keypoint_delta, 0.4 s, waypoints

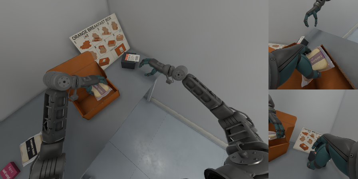R 62 491 426, -64 74 19, -54 -61 58, 50, tips 15 14 124, 21 79 125, 4 79 126, -13 80 121. L -227 509 289, -6 100 5, -71 -1 -70, 87, tips 20 -13 125, 21 -115 119, 4 -115 121, -12 -116 116. Base. Camera 1435, 0 87 49, 100 0 0

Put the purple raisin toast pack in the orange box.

R500500500502503497497497503t500500500i500500500m500500500r500501500 L497509501511500511489500489t500495500i500502501m500501500r499501500 B500500500
